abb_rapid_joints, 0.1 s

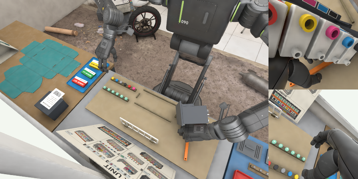R joints 113 71 -112 129 61 -67 66, 422 -273 203, 0 0 -100, 100 -1 0, 64, tips 15 7 124, 24 86 126, 7 87 126, -10 41 65, -21 39 60. L joints 80 50 -100 86 116 -44 -55, 489 202 41, 0 0 -100, -27 96 0, 32, tips 15 -23 125, 24 -70 125, 6 -70 125, -10 -40 66, -22 -39 59. Torso joints 323. Base. Camera 787 156 772, -44 -35 -83, -53 84 -8
T_ROB_R: MoveAbsJ [113.3,71.2,-111.8,129.4,61.2,-66.8,65.8], vmax, fine, tool0;
T_ROB_R: g_MoveTo 64.2;
T_ROB_R: Set_thumb [15.2,7.2,124.5];
T_ROB_R: Set_index [23.5,86.3,125.5];
T_ROB_R: Set_middle [6.8,86.5,125.8];
T_ROB_R: Set_ring [-10.2,40.8,65.4];
T_ROB_R: Set_little [-21.1,39.1,59.6];
T_ROB_L: MoveAbsJ [80.2,50.5,-100.4,85.9,115.7,-44.2,-55.2], vmax, fine, tool0;
T_ROB_L: g_MoveTo 32.2;
T_ROB_L: Set_thumb [14.9,-23.1,124.6];
T_ROB_L: Set_index [23.8,-70.2,125.3];
T_ROB_L: Set_middle [6.0,-70.3,125.5];
T_ROB_L: Set_ring [-10.0,-40.1,66.0];
T_ROB_L: Set_little [-21.6,-38.6,59.2];
Set_torso [323.3];
Set_base [0.0,0.0,0.0];

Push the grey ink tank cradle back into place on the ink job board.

T_ROB_R: Set_thumb [15.4,7.3,124.5];
T_ROB_R: Set_index [23.5,86.5,125.5];
T_ROB_R: Set_middle [6.7,86.7,125.8];
T_ROB_R: Set_ring [-10.2,40.8,65.6];
T_ROB_R: Set_little [-20.8,39.2,59.6];
T_ROB_L: MoveAbsJ [80.3,50.5,-100.5,86.0,115.6,-44.2,-55.0], vmax, fine, tool0;
T_ROB_L: g_MoveTo 32.6;
T_ROB_L: Set_thumb [14.7,-23.0,124.4];
T_ROB_L: Set_index [23.4,-70.0,125.8];
T_ROB_L: Set_middle [6.4,-70.4,125.3];
T_ROB_L: Set_ring [-10.3,-40.2,66.5];
T_ROB_L: Set_little [-21.3,-38.5,59.2];
Set_base [0.2,0.2,0.0];
